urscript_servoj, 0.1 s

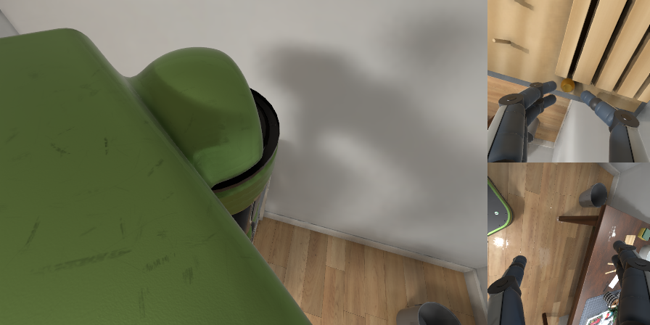R joints 21 -21 111 0 -105 0, 340 -316 110, 40 -15 -90, 85 -31 43, 126, tips 0 -75 146, 12 74 147, -12 74 147. L joints 51 2 81 -10 -45 -163, 350 575 61, -1 -3 -100, 45 89 -3, 36, tips 0 27 146, 12 -26 147, -12 -26 147. Torso joints 842. Base. Head 68 55. Camera 59 68 998, 22 54 -82, 93 -38 0
servoj([0.3580, -0.3627, 1.9340, -0.0004, -1.8285, -0.0071]) # right
rq_move(0) # right
set_thumb([0.000, -0.075, 0.146]) # right
set_index([0.012, 0.074, 0.147]) # right
set_middle([-0.012, 0.074, 0.147]) # right
servoj([0.8920, 0.0281, 1.4089, -0.1781, -0.7893, -2.8506]) # left
rq_move(182) # left
set_thumb([0.000, 0.027, 0.146]) # left
set_index([0.012, -0.026, 0.147]) # left
set_middle([-0.012, -0.026, 0.147]) # left
set_torso([0.842])
set_base([0.000, 0.000, 0.0000])
set_head([1.1813, 0.9522])

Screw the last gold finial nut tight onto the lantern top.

servoj([0.8962, 0.0332, 1.3644, -0.1766, -0.7488, -2.8512]) # left
rq_move(181) # left
set_index([0.012, -0.027, 0.147]) # left
set_base([0.000, 0.000, -0.0001])
